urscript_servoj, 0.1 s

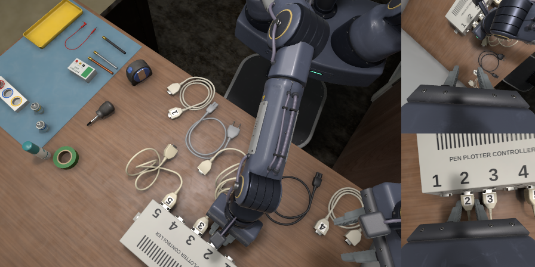R joints -32 83 -49 36 19 53 28, 738 -15 36, 42 -9 -90, -22 -98 0, 30. L joints -3 48 22 38 -30 86 -52, 663 157 284, 23 -17 -96, -89 -43 -14, 43. Torso joints 448. Camera 762 -58 771, -31 -15 -94, -43 90 0
servoj([-0.5626, 1.4521, -0.8615, 0.6349, 0.3403, 0.9182, 0.4806]) # right
rq_move(186) # right
servoj([-0.0588, 0.8345, 0.3842, 0.6579, -0.5176, 1.5019, -0.8996]) # left
rq_move(155) # left
set_torso([0.448])

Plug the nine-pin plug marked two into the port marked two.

servoj([-0.5672, 1.4476, -0.8611, 0.6478, 0.3402, 0.9133, 0.4781]) # right
rq_move(151) # right
servoj([-0.0574, 0.8304, 0.3846, 0.6653, -0.5169, 1.4990, -0.8978]) # left
